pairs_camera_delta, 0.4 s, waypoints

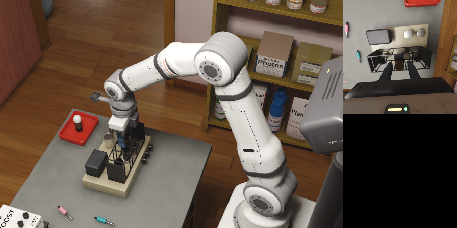R -141 74 1540, 0 69 73, 31 -69 65, 40. Base. Camera 2162, 0 -69 -73

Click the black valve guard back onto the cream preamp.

position x=+5 y=-31 z=-37 rotation rx=-0.1 ry=+0.1 rz=-0.1 grip=+58 | base forward=+0 left=+0 turn_left=+0.0
